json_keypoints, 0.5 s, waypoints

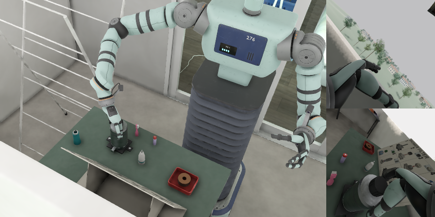R 437 -338 115, 0 0 -100, 60 80 0, 75, tips 6 -6 103, 19 79 107, 5 83 106. L 475 259 407, 64 -75 14, -76 -65 -1, 81, tips 13 10 103, 18 -89 104, 3 -89 105. Base. Camera 1198 174 1188, -64 -27 -72, -44 90 6
{"right": {"points": [436.6, -337.8, 234.7, 408.6, -375.8, 114.6, 465.0, -299.8, 114.8], "thumb": [6.3, -6.3, 102.8], "index": [18.6, 79.1, 107.2], "middle": [4.5, 82.8, 106.1]}, "left": {"points": [397.5, 349.7, 389.9, 436.3, 226.6, 405.9, 512.7, 291.9, 407.3], "thumb": [12.7, 10.3, 103.3], "index": [17.8, -89.0, 104.3], "middle": [3.4, -89.5, 105.3]}, "base": [0.0, 0.0, 0.000]}

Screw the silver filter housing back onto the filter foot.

{"right": {"points": [419.5, -337.0, 235.0, 392.3, -376.9, 114.9, 447.3, -297.2, 115.1], "thumb": [11.9, -7.3, 103.7], "index": [19.6, 81.4, 106.1], "middle": [4.5, 84.3, 105.4]}, "left": {"points": [397.5, 350.5, 389.7, 436.4, 227.4, 405.7, 512.8, 292.8, 407.1]}, "base": [0.1, 0.0, 0.000]}
